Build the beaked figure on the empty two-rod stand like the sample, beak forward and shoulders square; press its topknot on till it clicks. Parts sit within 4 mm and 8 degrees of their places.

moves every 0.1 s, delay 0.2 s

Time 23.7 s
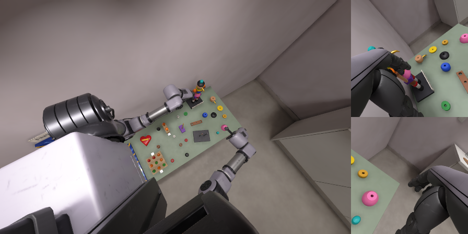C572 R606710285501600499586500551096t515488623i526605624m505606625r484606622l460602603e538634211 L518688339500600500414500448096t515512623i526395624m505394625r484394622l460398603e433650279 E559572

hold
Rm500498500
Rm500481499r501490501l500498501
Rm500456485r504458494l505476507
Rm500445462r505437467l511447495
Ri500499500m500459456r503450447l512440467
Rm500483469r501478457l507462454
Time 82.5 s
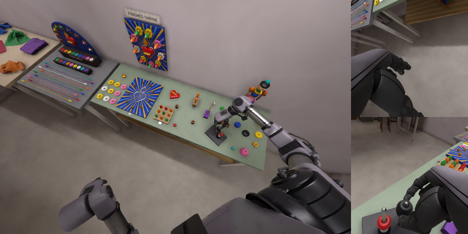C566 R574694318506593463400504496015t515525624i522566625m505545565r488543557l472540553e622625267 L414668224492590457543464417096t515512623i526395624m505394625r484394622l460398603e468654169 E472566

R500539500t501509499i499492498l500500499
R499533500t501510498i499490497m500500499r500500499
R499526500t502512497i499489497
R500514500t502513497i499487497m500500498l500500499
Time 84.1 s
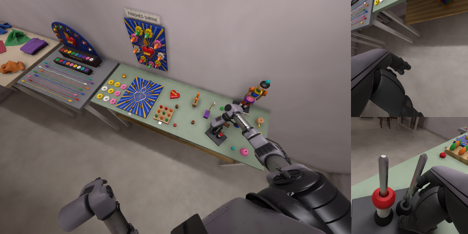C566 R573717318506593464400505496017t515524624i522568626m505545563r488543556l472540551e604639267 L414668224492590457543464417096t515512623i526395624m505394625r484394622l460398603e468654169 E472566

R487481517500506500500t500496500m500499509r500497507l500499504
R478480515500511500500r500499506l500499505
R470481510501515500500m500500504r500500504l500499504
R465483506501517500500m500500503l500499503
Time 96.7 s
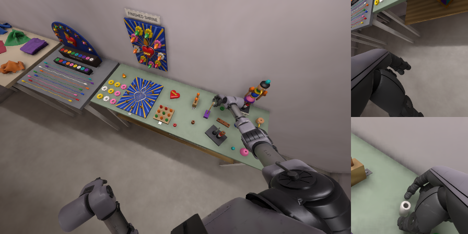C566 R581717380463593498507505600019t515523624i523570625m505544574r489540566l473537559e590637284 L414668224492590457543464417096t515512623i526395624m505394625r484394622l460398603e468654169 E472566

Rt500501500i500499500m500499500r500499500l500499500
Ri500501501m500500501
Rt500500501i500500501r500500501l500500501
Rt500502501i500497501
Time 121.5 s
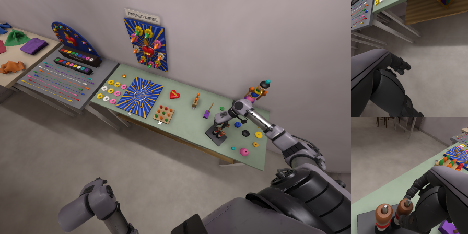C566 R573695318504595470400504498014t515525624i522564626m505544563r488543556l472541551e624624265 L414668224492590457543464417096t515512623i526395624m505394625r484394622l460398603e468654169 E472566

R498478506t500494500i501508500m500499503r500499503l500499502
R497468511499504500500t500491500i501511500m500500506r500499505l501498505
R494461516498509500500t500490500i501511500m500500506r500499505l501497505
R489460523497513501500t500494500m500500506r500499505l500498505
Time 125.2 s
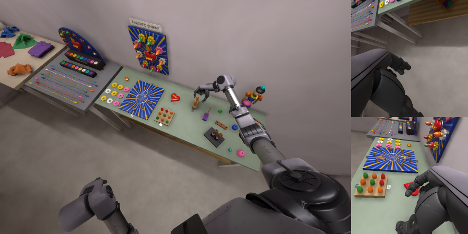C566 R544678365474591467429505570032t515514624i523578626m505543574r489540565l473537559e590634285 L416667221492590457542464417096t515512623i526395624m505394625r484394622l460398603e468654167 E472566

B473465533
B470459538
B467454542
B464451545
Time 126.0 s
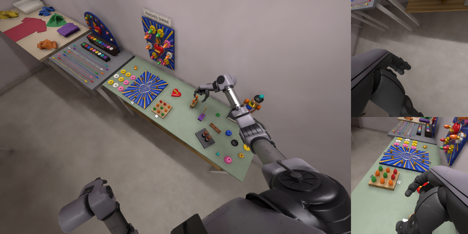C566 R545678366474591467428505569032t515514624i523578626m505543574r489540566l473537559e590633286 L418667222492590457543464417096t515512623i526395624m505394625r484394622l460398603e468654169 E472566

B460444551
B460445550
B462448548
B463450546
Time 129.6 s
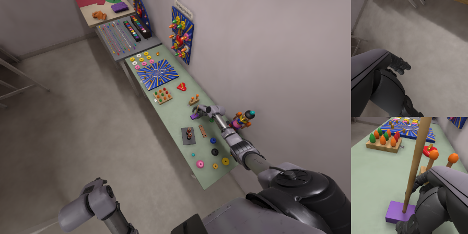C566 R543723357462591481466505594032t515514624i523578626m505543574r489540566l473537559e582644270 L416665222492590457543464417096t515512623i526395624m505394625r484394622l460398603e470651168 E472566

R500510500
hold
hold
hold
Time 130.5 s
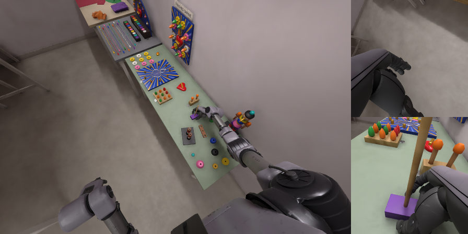C566 R543728357462591482466505594027t515517624i523575626m505543574r489540566l473537559e578643273 L416665222492590457543464417096t515512623i526395624m505394625r484394622l460398603e470651168 E472566

Rt500504500i500495500
Rt500504500i500495500
Rt500501500i500494500
Rt500507499i499492498m500500499
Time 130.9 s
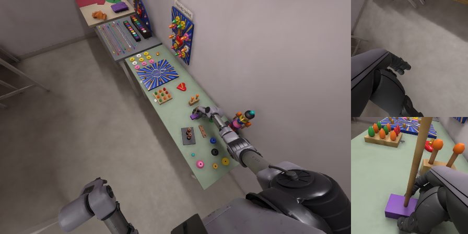C566 R543728357462591481466505594020t515521624i523570626m505543574r489540566l473537559e578643273 L416665222492590457543464417096t515512623i526395624m505394625r484394622l460398603e470651168 E472566

Rt501516496i499485495m500500497r500500497l500500498
R500499500t502524493i498479492
R499491499500498499500m500500497r500500497l500500497
R499482497500495499500t504524493i498478492m500500497r500500497
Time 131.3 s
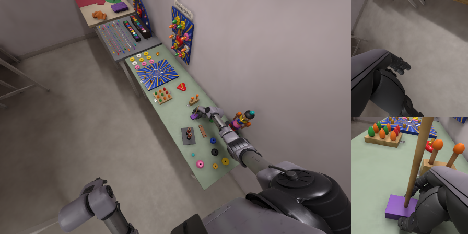C566 R543728357462591481466505594018t514522624i522567625m505543572r489541564l473537558e578643273 L416665222492590457543464417096t515512623i526395624m505394625r484394622l460398603e470651168 E472566

R497476492500490500500t505523494m500500497l500500498
R495473487500485501500t506523494m500500497r500500497l500500498
R493473484500483501500
R492473483500482500500m500500497r500501497l500501498
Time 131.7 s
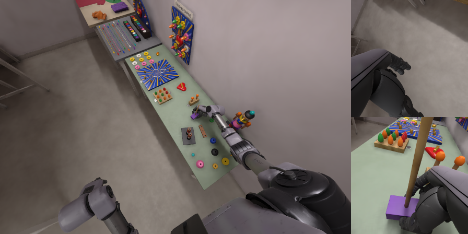C566 R542720354465591478456505590017t513523624i522567625m505543569r489541560l473537555e582644270 L416665222492590457543464417096t515512623i526395624m505394625r484394622l460398603e470651168 E472566

R492474482500483500500
R491474481499482501500m500500497r500501498l500501498
R491476481499482501500
R491476481500482500500m500501498r500501499l500501498
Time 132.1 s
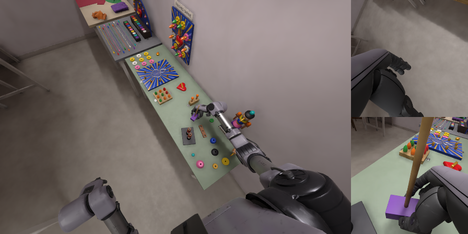C566 R539708346472591470435505575017t514523624i522567625m505544566r488541557l473538553e588644267 L416665222492590457543464417096t515512623i526395624m505394625r484394622l460398603e470651168 E472566

R491476479499482500500
R491477478499482500500
R490478478499483501500
R489480478499483501500
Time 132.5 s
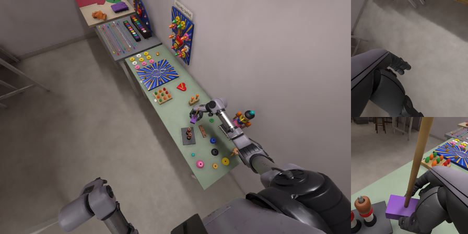C566 R536698337481591464417505555018t514523624i522567625m505544563r488542556l472539551e590643266 L416665222492590457543464417096t515512623i526395624m505394625r484394622l460398603e470651168 E472566

R489482476499482500500
R488485474499482500500
R487492472499483500500
R487498471500483500500
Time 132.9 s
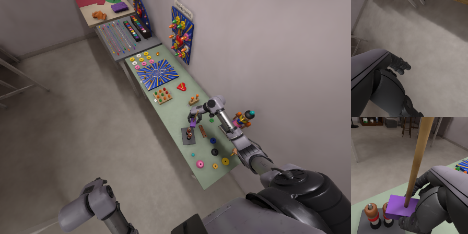C566 R532689326491591460405505532018t514523624i522567625m505545563r488543556l472539551e590644265 L416665222492590457543464417096t515512623i526395624m505394625r484394622l460398603e470651168 E472566

R490506478500485501500
R493510485499488501500
R497507493499493500500t506524493m500501499l500501500
hold
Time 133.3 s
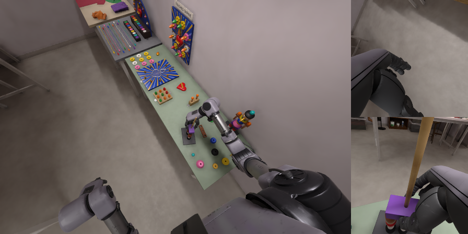C566 R528690316500591459400505509018t514523624i522567625m505545563r488543556l472539551e583647262 L416665222492590457543464417096t515512623i526395624m505394625r484394622l460398603e470651168 E472566

hold
R500501500
R499502500500503500500
R499503499500504500500
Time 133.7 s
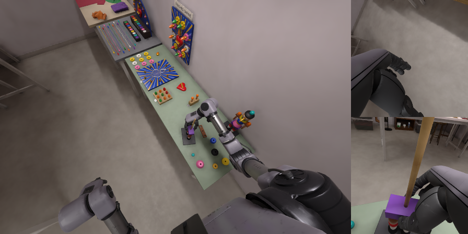C566 R527691314502591458400505505018t515523624i522567625m505545562r488543556l472540551e581647262 L416665222492590457543464417096t515512623i526395624m505394625r484394622l460398603e470651168 E472566

R501504499500503500500
R500504500
R500504500
R500505500
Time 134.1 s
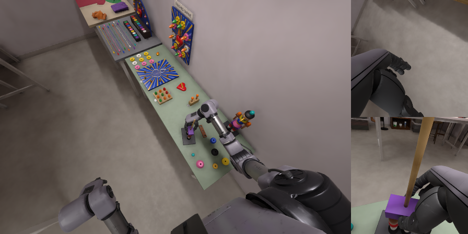C566 R527693314501591458401505509018t515523624i522567625m505545562r488543556l472540551e581647260 L416665222492590457543464417096t515512623i526395624m505394625r484394622l460398603e470651168 E472566

R500505500
R500504500
R500504501
R500504500
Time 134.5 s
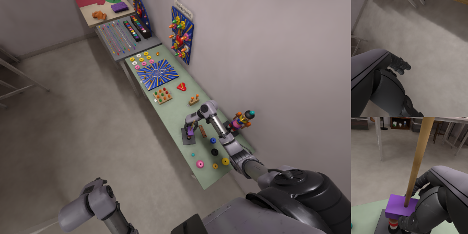C566 R527695314500591458401505509018t515523624i522567625m505545562r488543556l472540551e581648260 L416665222492590457543464417096t515512623i526395624m505394625r484394622l460398603e470651168 E472566

R500502500
R500501500
hold
hold
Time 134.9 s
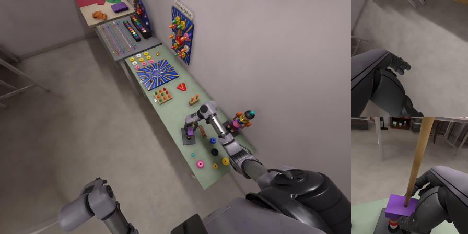C566 R527696314501591458401505509018t515523624i522567625m505545562r488543556l472540551e580648260 L416665222492590457543464417096t515512623i526395624m505394625r484394622l460398603e470651168 E472566

R500501500t504518496i499483495
Rt501506499i499494499
R500501500t500499500i500501500
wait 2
Rt500499500i500500499
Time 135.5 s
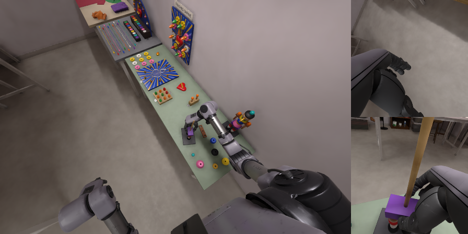C566 R527696314500591458401505509020t515522624i522569626m505545562r488543556l472540551e580648260 L416665222492590457543464417096t515512623i526395624m505394625r484394622l460398603e470651168 E472566

Rt500497500i500502500
R500499502t500494500i500507500m500499503r500499503l500499502
R500494510t500491500i501511500m500499506r500499505l500499504
R499489520t500490500i501512500r500499505l500499504
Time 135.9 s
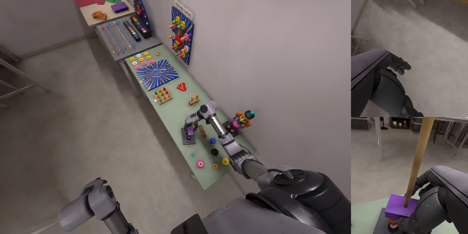C566 R527697314500591458401505509023t515520624i523570625m505545562r488543556l472540551e580648260 L416665222492590457543464417096t515512623i526395624m505394625r484394622l460398603e470651168 E472566

R499484530t500490500i501511500m500500506r500499505l500499505
R498481534500501500500t501492500i501508500m500500505r500499505l500499504
R499480528t500495500m500499505l500499504
R503483515500501499500t500498500
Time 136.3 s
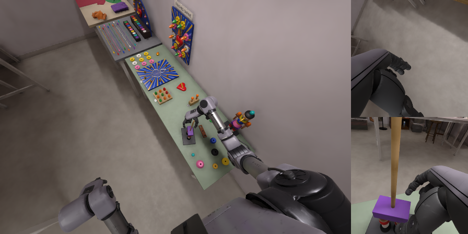C566 R527692322501591458401505509040t515509624i524584626m505544569r489541562l473539556e578646267 L416665222492590457543464417096t515512623i526395624m505394625r484394622l460398603e470651168 E472566

R514488499500502499500
R525492487500502500500m500500501
R536496479500503500500
R543498475500503501500
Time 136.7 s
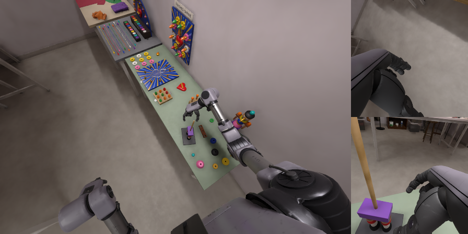C566 R528685329500591458401505511047t515504624i524588625m505543574r489540565l473538560e580643273 L416665223492590457543464417096t515512623i526395624m505394625r484394622l460398603e470651168 E472566

R545499472500503501500
R544499471499503500500
R539500466499503500500
R533500460500504501500
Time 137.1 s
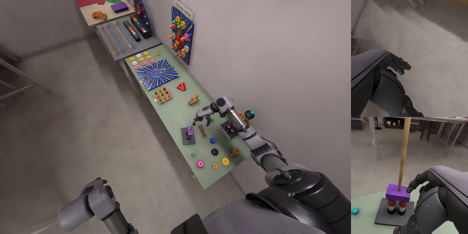C566 R546683319498591459401505516047t515504624i524588625m505543574r489540566l473538560e607636265 L416665222492590457543464417096t515512623i526395624m505394625r484394622l460398603e470651168 E472566

R523500453500504501500
R512500450499503500500
R499500448499503500500
R490501449499503501500
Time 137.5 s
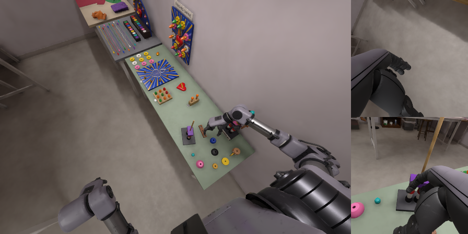C566 R560683302496591459402505521047t515504624i524588625m505543574r489540566l473538560e634614258 L416665222492590457543464417096t515512623i526395624m505394625r484394622l460398603e470651168 E472566

R485504449500503501500
R483508452500503500500
R482516455500503500500
R484525461500503500500
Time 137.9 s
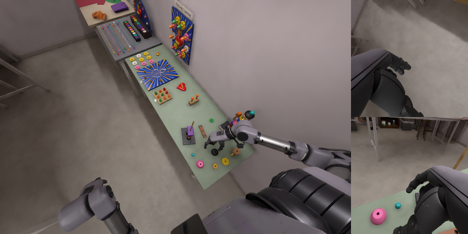C566 R558684279494591459403505525047t515504624i524588625m505543574r489540566l473538560e641604249 L416665223492590457543464417096t515512623i526395624m505394625r484394622l460398603e470651168 E472566

R490536474500503500500
R495544486500503500500
R498548495500503500500
R499547499500503500500
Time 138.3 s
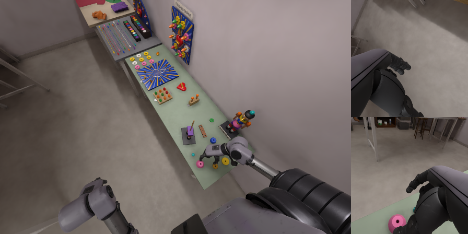C566 R551695263492591459405504530047t515504624i524588625m505543574r489540566l473538560e627623218 L416664222492590457543464417096t515512623i526395624m505394625r484394622l460398603e470651168 E472566

R500538500500502500500
R501527500
R501514500
hold
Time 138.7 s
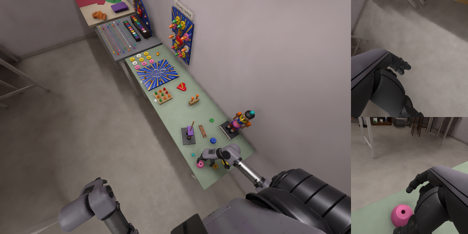C566 R551714261489591459406504533047t515504624i524588625m505543574r489540566l473538560e613634211 L416665222492590457543464417096t515512623i526395624m505394625r484394622l460398603e470651168 E472566

R500500501
R500500500500501500500
hold
hold
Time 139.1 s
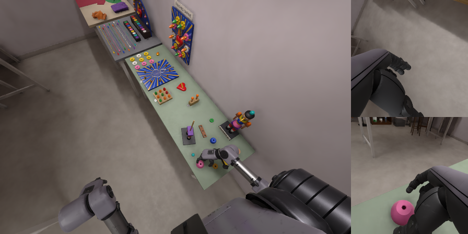C566 R551718261490591459406504534047t515504624i524588625m505543574r489540566l473538560e611635211 L416665222492590457543464417096t515512623i526395624m505394625r484394622l460398603e470651168 E472566

R494504501
R489510501
R491517501
R496520501
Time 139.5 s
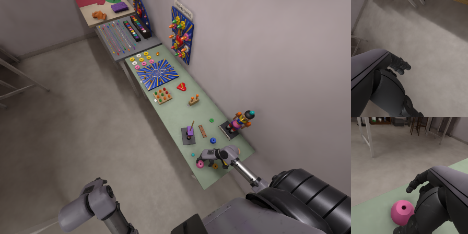C566 R550719261489591459406504534047t515504624i524588625m505543574r489540566l473538560e610636211 L416665222492590457543464417096t515512623i526395624m505394625r484394622l460398603e470651168 E472566

R500520501
R500518500
R500511500
hold
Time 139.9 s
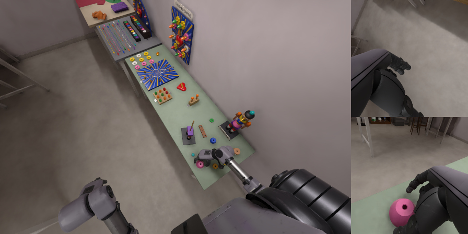C566 R548727261489591459406504534047t515504624i524588625m505543574r489540566l473538560e603640212 L416665222492590457543464417096t515512623i526395624m505394625r484394622l460398603e470651168 E472566

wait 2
Rt500501500i500497500
Rt500504500i499494500
hold
Rt500504500i499494500
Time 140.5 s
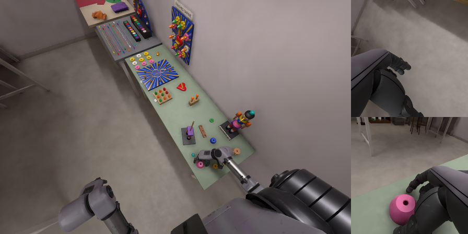C566 R548730261489591459406504534046t515504624i524587625m505543574r489540566l473538560e602641213 L416665222492590457543464417096t515512623i526395624m505394625r484394622l460398603e470651168 E472566

Rt500503500i499495500
Rt500503500i499495500
Rt500503500i500495500
Rt500503500i500499500
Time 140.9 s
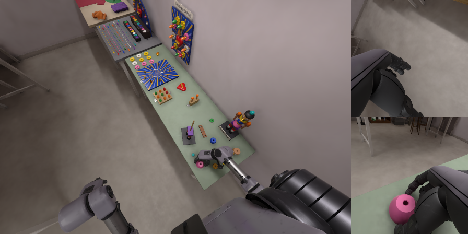C566 R548730261489591459406504534038t515509624i523580625m505543574r489540566l473538560e602641213 L416665222492590457543464417096t515512623i526395624m505394625r484394622l460398603e470651168 E472566

Ri500497500
Rt500508500i499491499m500500497r500500498l500500498
Rt501513499i499486498r500500497
Rm500500497l500500497
R500498500t502516498i499485497m500500497r500500497
R499489501m500500497r500500497l500500498
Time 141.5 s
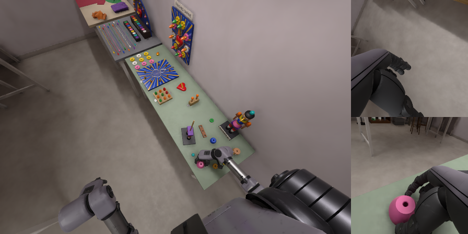C566 R548730261489591459406504534034t515511624i523576626m505544572r489540563l473538558e602641213 L416665222492590457543464417096t515512623i526395624m505394625r484394622l460398603e470651168 E472566

R499479503m500500497l500500498
R498466508m500500497r500501497l500500498
R495457514
R494452517500499500500m500500497r500501497l500501498
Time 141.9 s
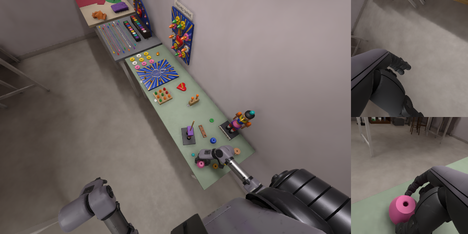C566 R547723262489591459406504534033t514512624i523576626m505544568r489540560l473538555e604640212 L416665222492590457543464417096t515512623i526395624m505394625r484394622l460398603e470651168 E472566

R493451519
R493451520m500500497r500501498l500501498
R492451520
R492450521
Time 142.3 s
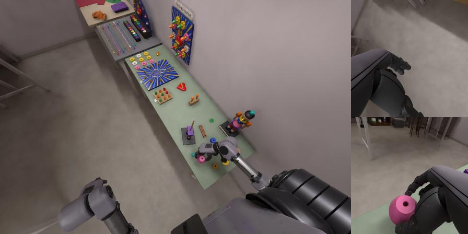C566 R544702270490591460406504534033t514512624i523576626m505544565r488542557l473539553e612636215 L416665222492590457543464417096t515512623i526395624m505394625r484394622l460398603e470651168 E472566

R492452521m500501499l500501499
R492452522
R491453522
R491452523
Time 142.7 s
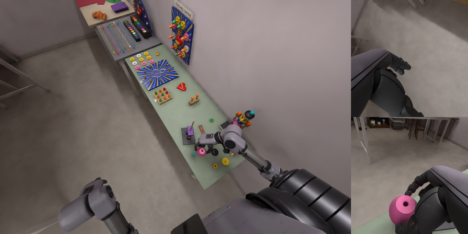C566 R541681279490591460406504534034t514512624i523576626m505544563r488542556l472540552e622631229 L416665222492590457543464417096t515512623i526395624m505394625r484394622l460398603e470651168 E472566

R491454524
R491454525
R490456527
R488460531
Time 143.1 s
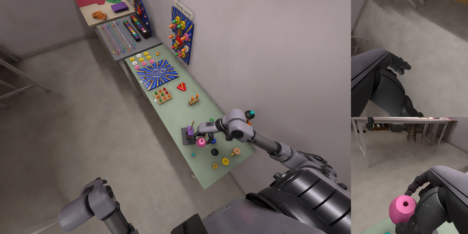C566 R537660289490591460406505534034t514512624i523576626m505545563r488542556l472540551e630621251 L416665222492590457543464417096t515512623i526395624m505394625r484394622l460398603e470651168 E472566

R486465535
R486479537
R487492536
R489504528
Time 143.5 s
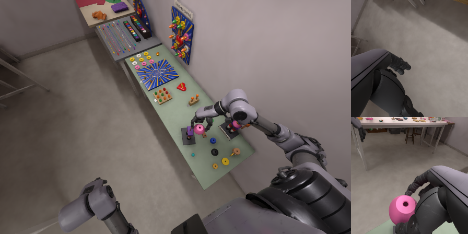C566 R532643303490591460406504534034t514512624i523576626m505545563r488542556l472540551e626618268 L416665222492590457543464417096t515512623i526395624m505394625r484394622l460398603e470651168 E472566

R492510519
R496508509
hold
hold
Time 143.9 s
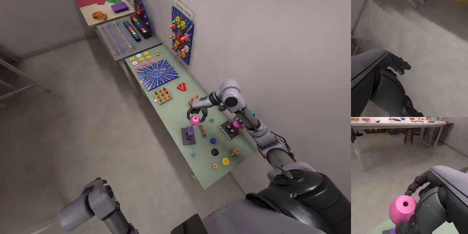C566 R527645314489591459406504534034t514512624i523576626m505545563r488542556l472540551e608632272 L416665222492590457543464417096t515512623i526395624m505394625r484394622l460398603e470651168 E472566

hold
R500501500
R500503501
R499504501
R499505501
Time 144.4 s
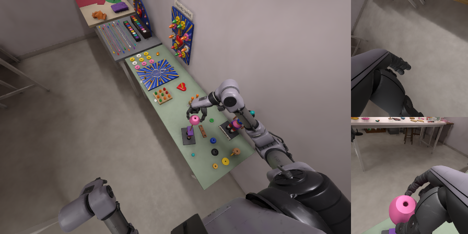C566 R527645314490591460406504534034t514512624i523576626m505545563r488542556l472540551e607633272 L416665222492590457543464417096t515512623i526395624m505394625r484394622l460398603e470651168 E472566

R499505501
R500504500
R500504500
R500505500
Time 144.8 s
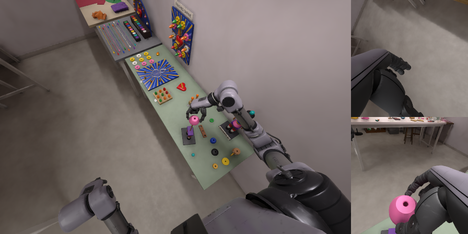C566 R527647315489591459406504534034t514512624i523576626m505545563r488542556l472540551e605634271 L416665222492590457543464417096t515512623i526395624m505394625r484394622l460398603e470651168 E472566

R500504500
R500502500
hold
R500500500
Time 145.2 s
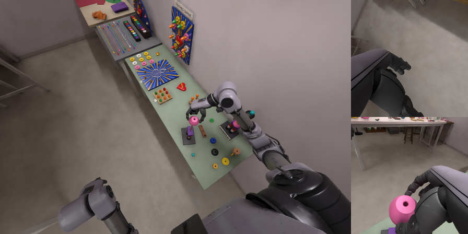C566 R527649315490591459406504534034t514512624i523576626m505545563r488542556l472540551e604635270 L416665222492590457543464417096t515512623i526395624m505394625r484394622l460398603e470651168 E472566

hold
R500502500
R500509500
R500518500
R500527500
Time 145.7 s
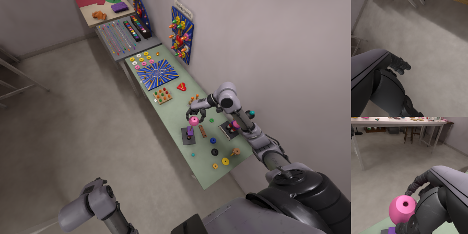C566 R527650315490591460406504534034t514512624i523576626m505545563r488542556l472540551e604635270 L416665222492590457543464417096t515512623i526395624m505394625r484394622l460398603e470651168 E472566

R500534500
R500537500
R500537500
R500536500501501500500
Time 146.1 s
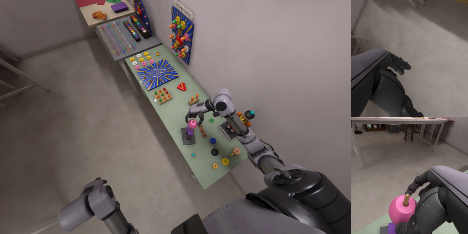C566 R527663315489591459406504534034t514512624i523576626m505545563r488542556l472540551e600640264 L416665222492590457543464417096t515512623i526395624m505394625r484394622l460398603e470651168 E472566

R500536500
R500536500
R500535500
R500530500
